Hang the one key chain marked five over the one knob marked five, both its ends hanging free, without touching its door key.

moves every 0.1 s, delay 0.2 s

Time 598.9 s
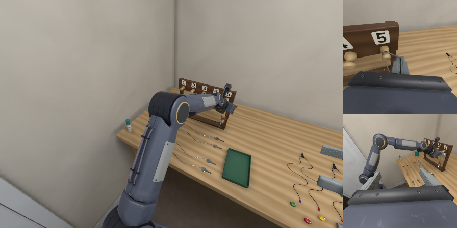C538 R578567294430526566571515569110e572540194 L584623418565553554564500423001e497562333

R499499499 L496504503
hold
hold
hold
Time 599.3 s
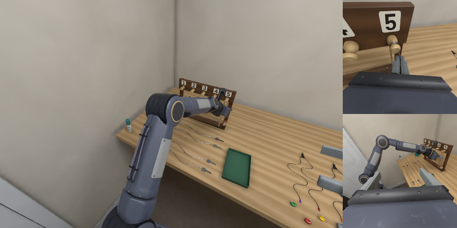C538 R578567294430526566571515569110e572540193 L581628420565553554564500423001e495564336

hold
hold
hold
hold
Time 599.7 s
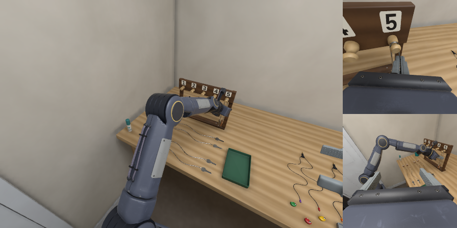C538 R578567294430526566571515569110e572540193 L581628420565553554564500423001e495564336

hold
hold
hold
hold
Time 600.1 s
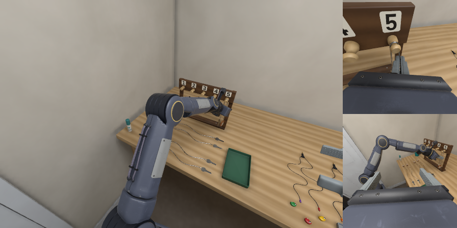C538 R578567294430526566571515569110e572540193 L581628420565553554564500423001e495564336

hold
hold
hold
hold
